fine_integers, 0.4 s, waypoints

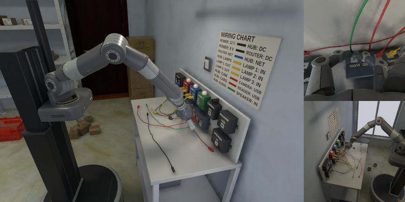R 800 19 50, 49 17 -86, -9 99 14, 0, tips 0 -19 161, 30 126 155, 0 4 161, -30 126 155. Camera 507 -860 671, 4 89 -45, 100 -4 -1
79972,1898,4960,-744,26167,2214,23,0,-1907,16107,3034,12601,15518,0,447,16054,-3034,12639,15535

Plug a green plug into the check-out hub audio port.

81422,2226,4923,-240,26227,1976,60,0,-644,15304,3034,12623,15495,0,-824,15269,-3034,12652,15569
